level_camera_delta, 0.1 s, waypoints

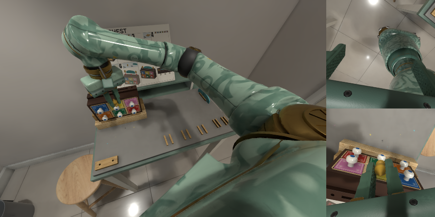R -184 295 293, -1 100 0, -67 0 -74, 16. L -347 217 -75, 0 100 0, 79 0 61, 110. Base. Head -37 49. Camera 1303, 0 75 66, 100 0 0

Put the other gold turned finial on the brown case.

R531472575501500499484 L500500499500500500500 B500500500 E501500
